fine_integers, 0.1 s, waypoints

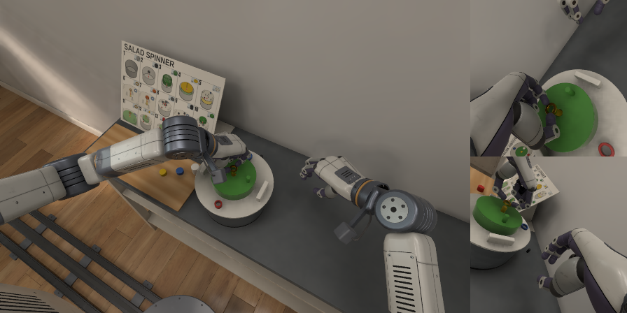R 580 -207 198, 17 30 -94, 47 81 35, 27, tips 15 26 124, 24 68 126, 6 68 125, -9 40 66, -21 39 60. L 534 -6 175, 0 0 -100, -91 42 0, 8, tips 18 -30 106, 18 -61 108, 6 -45 64, -10 -42 58, -21 -41 52. Base. Camera 241 -194 753, 47 29 -83, 49 -87 -2
57981,-20746,19771,7832,29030,5183,2661,1474,2600,12437,2391,6771,12554,627,6750,12525,-948,4012,6559,-2118,3877,5956,53380,-643,17516,16865,-26486,-61,786,1782,-3030,10621,1820,-6149,10759,628,-4483,6448,-964,-4170,5765,-2127,-4094,5205,0,0,0

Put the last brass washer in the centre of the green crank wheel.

57947,-20690,19716,7830,29030,5177,2628,1486,2541,12437,2441,6697,12605,625,6885,12532,-951,4016,6478,-2071,3894,5867,53295,-579,16371,16822,-26445,-60,419,1713,-3041,10489,1799,-5757,10607,630,-4491,6449,-985,-4013,5881,-2094,-4097,5201,0,-72,-1
